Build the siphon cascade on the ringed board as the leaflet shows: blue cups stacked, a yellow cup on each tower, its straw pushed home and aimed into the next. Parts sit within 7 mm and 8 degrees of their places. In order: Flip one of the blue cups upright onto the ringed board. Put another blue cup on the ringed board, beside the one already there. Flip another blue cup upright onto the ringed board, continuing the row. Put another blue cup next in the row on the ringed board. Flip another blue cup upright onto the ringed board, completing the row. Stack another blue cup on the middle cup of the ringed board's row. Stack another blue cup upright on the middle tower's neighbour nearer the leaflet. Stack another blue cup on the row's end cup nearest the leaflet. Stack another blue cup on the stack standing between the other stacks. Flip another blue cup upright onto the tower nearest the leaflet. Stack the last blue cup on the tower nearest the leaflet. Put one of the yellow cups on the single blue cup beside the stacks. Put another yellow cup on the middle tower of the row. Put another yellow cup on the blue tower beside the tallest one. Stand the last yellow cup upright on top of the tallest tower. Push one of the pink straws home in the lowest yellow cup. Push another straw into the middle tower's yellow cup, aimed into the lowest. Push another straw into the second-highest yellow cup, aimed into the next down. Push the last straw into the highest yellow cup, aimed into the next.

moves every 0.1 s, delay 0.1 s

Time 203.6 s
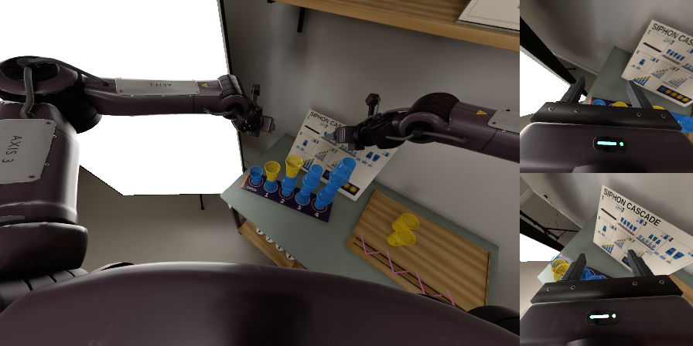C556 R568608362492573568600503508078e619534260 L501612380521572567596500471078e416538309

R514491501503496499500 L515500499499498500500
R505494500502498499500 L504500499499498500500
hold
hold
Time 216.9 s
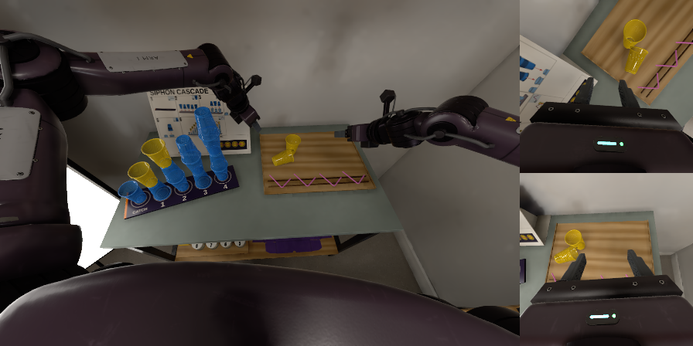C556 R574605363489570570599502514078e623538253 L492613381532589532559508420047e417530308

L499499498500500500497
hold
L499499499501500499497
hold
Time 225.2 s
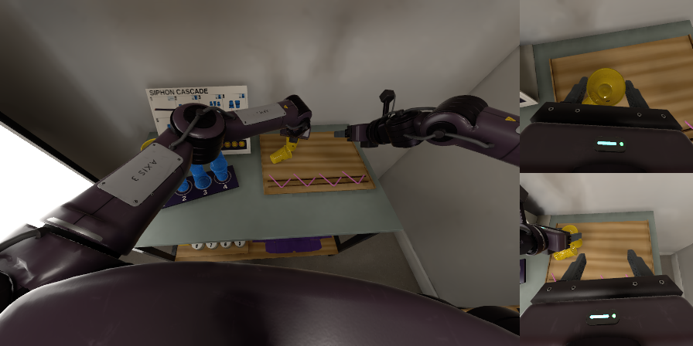C556 R573605362489570570599502514078e623538253 L535634393514579560597500477068e466555309

L473462501496511505500
L459475503494516507500e467475506
L452488503493521508500e463480504
L448492502493524508500
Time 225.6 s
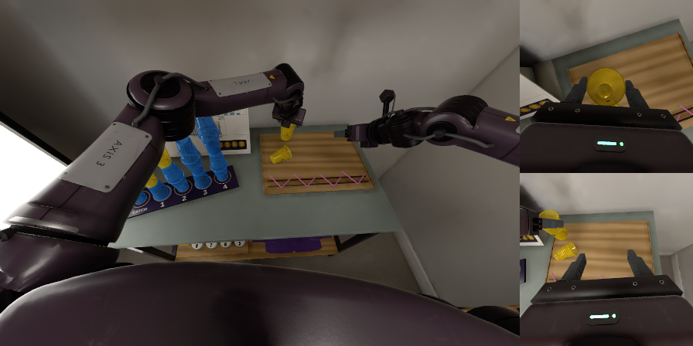C556 R573605363489570570599502514078e623538253 L524618394518582554593505462068e453543313

L449490500493524507500
L450486499493525506500
L452484497494526505500
L453481496495526504500
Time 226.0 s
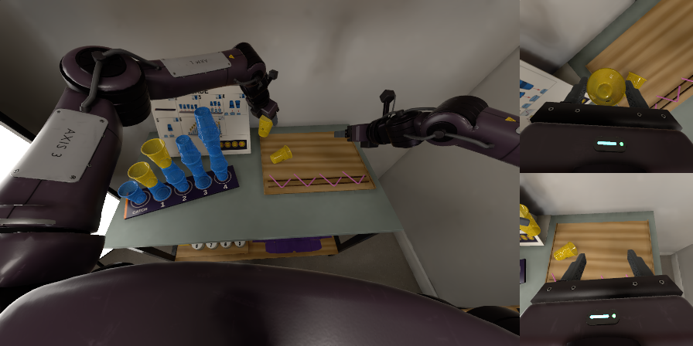C556 R574605362489570570599502514078e623538253 L503614395525589537572509431068e437536313

L453479495495525503500
L453477494495524502500
L454476490496523502500
L456474486497520501500
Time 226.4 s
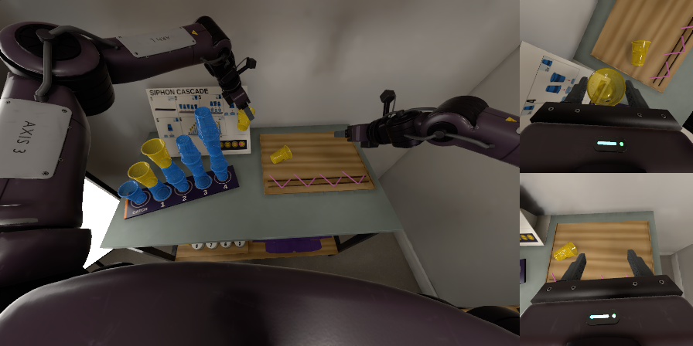C556 R574605362489570570599502514078e623538253 L483605393532593519540505408068e428529310

L456474482497516500500
L457475478497513499500
L459475474498510500500e479486487
L461474472499507500500
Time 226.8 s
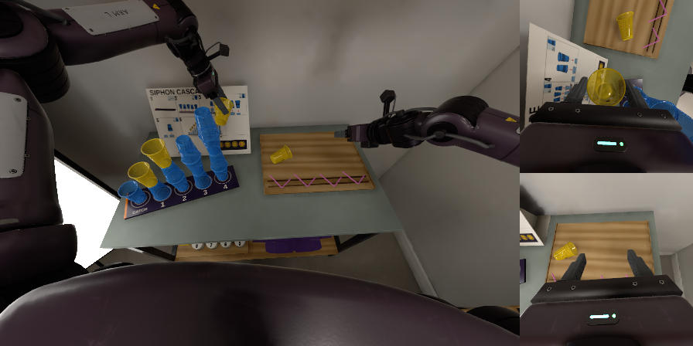C556 R574605362489570570599502514078e623538253 L464594386535593507515502401068e419520305

L462475470499505500500
L463475468499503500500
L465475467
L465476467499501501500
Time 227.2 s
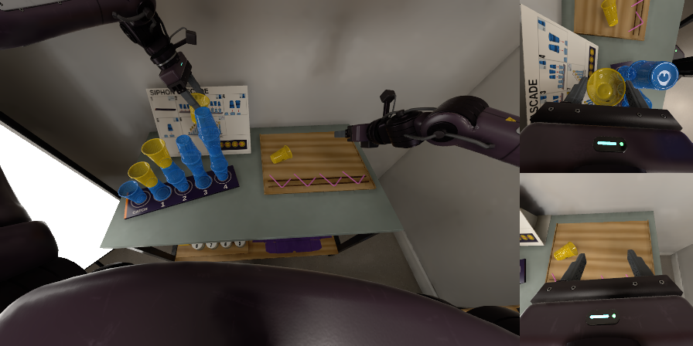C556 R574605362489570570599502514078e624538253 L447583374536593503506501400068e405513295

L466476467
L469477469499501500500
L473482472e489490479
L484492480
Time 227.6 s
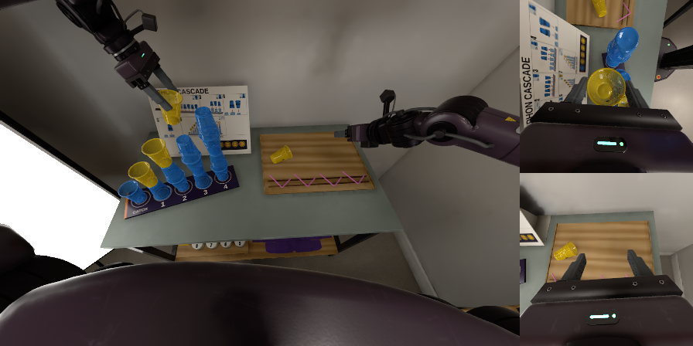C556 R574605363489570570599502514078e624538253 L433572361537593502504501400068e395509282

L496500488
L500503494
hold
hold
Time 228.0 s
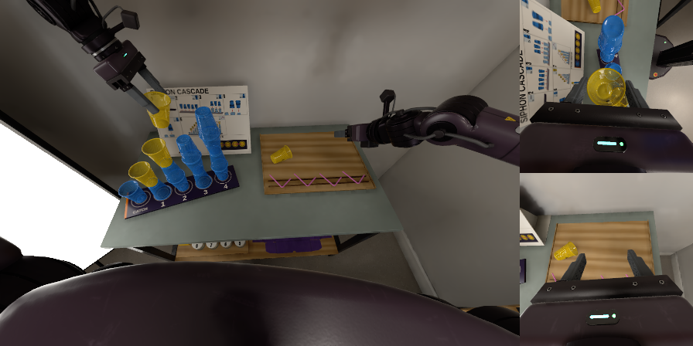C556 R574605363489570570599502514078e624538253 L429571355536593502504500400068e391508277

hold
hold
L500499498
hold
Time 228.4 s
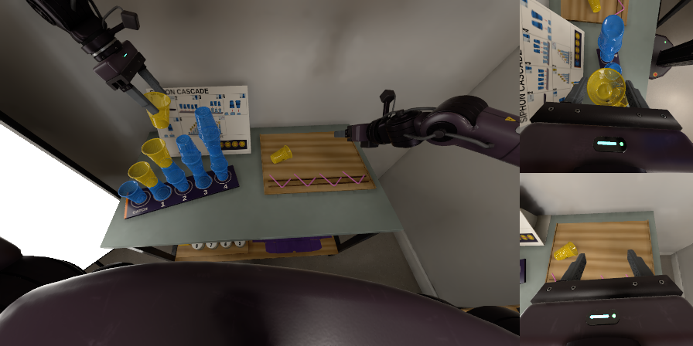C556 R574605363489570570599502514078e624538253 L429571355536593502504500400068e391508277

L501500499
hold
hold
hold
L506499502500500497500
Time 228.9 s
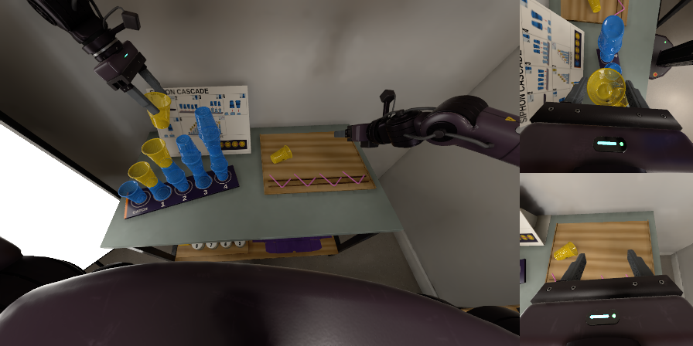C556 R574605363489570570599502514078e624538253 L429571355536593502504500400068e391508277

L514499506501500492500
L526500513501500486500
L532501514501500481500
L523504495501500484500
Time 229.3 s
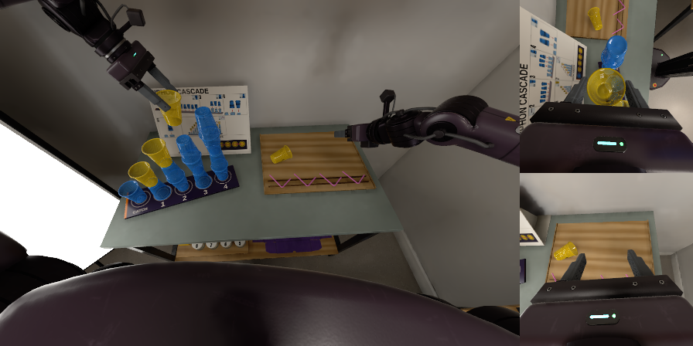C556 R574605363489570570599502514078e624538253 L438571359550587502504500400068e390511280

L509507474501500489500e470532482
L496508469501500494500
L488510475
L491511486
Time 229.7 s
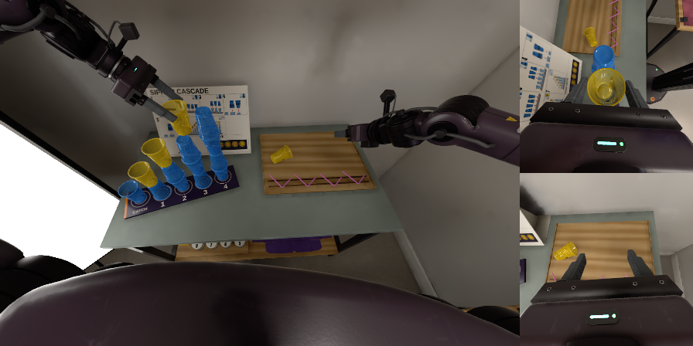C556 R574604363489570570599502514078e624538253 L440574351562579503504501400068e380523274

L496512494
L499509498
L500505499
L500502498
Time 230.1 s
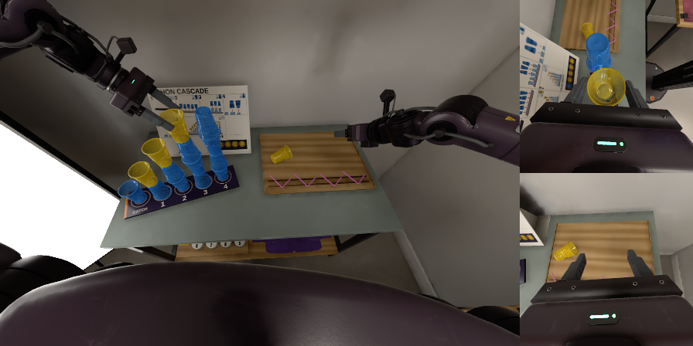C556 R574605363489570570599502514078e624538253 L438579348562579503504500400068e377527270

L500501497500500500509
L500501498
hold
hold
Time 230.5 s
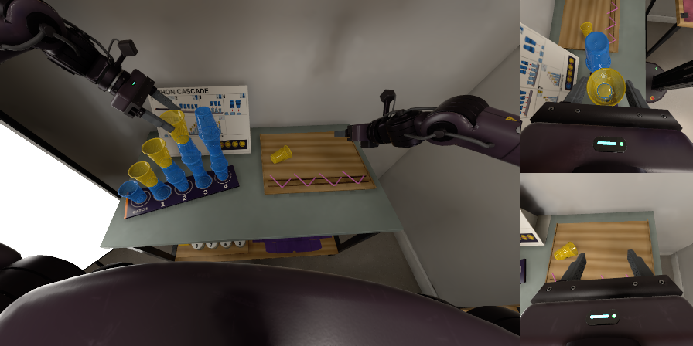C556 R574605363489570570599502514078e624538253 L438580348562579503504500400076e376527271

hold
hold
hold
R505502499498503503500 L500497498
R512507499495507507500 L500495499
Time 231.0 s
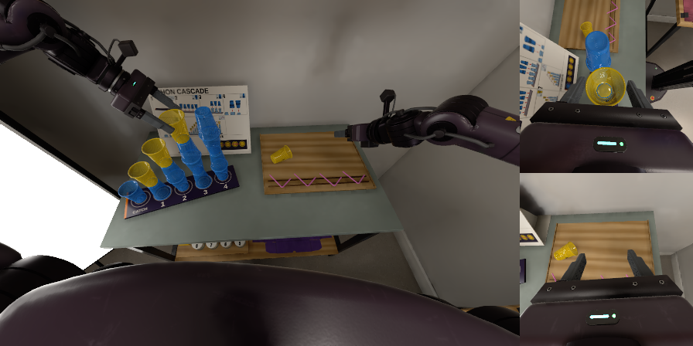C556 R574605363489570570599502514078e624538253 L438580348562579503504500400077e377527271

R521515499491514512500 L500491499
R529523499488519516500 L501487499500499500500
R534528500486523518500 L504484503500495501500
R537530499484527519500 L506482507501490501500
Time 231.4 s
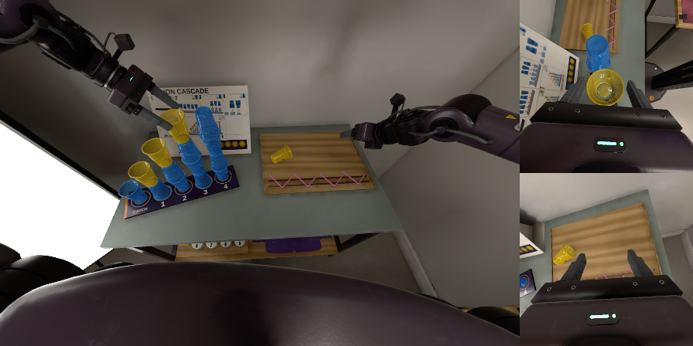C556 R582611363489577563598519493078e624539254 L438576348562579503505500400077e377526271

R538531499483529518500 L509484511501484501500
R538531499484529516500e491504522 L511486515501480501500
R537530499484530514500e489503524 L511487518501479501500
R537529498484530513500 L510488519502478500500
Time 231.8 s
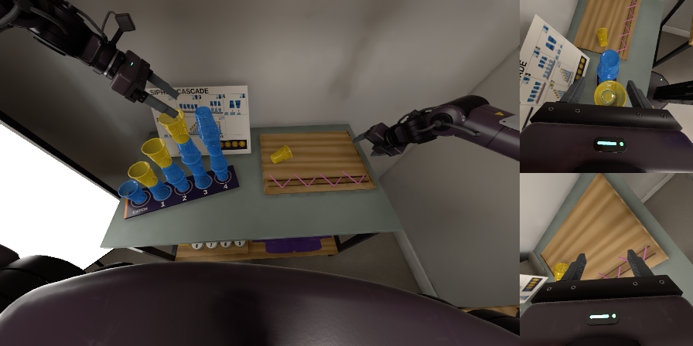C556 R599625363490588547577537447078e621542260 L442570353558580517527501404077e376526270

R533525497486529510500 L506490521502481499500
R528521496488526508500 L502491522502485499500
R519514497491518505500 L499493517501489499500
R512508497494511502500 L497496510501492499500
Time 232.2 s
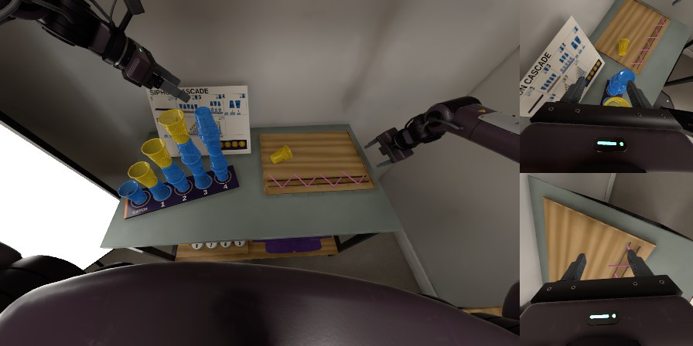C556 R613637362491595530540531414078e616546270 L445565363551579535553503415077e377525271

R505502498497506501500 L498497503
hold
hold
hold
